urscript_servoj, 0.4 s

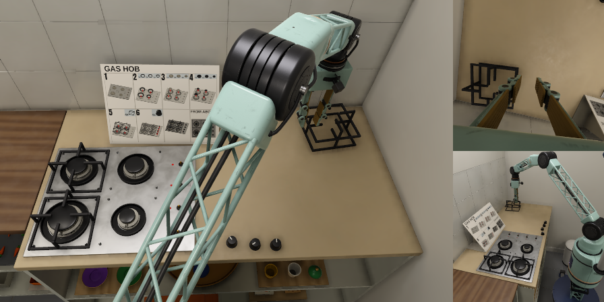R joints 34 49 65 0 67 -43, 821 -541 169, -1 1 -100, -15 99 2, 42. Torso joints 101. Camera 30 -201 1005, 61 -4 -79, -3 -100 3
servoj([0.6017, 0.8479, 1.1408, 0.0043, 1.1724, -0.7564])
rq_move(194)
set_torso([0.101])

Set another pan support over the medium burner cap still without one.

servoj([0.6529, 1.0216, 0.7797, -0.0053, 1.3362, -0.8051])
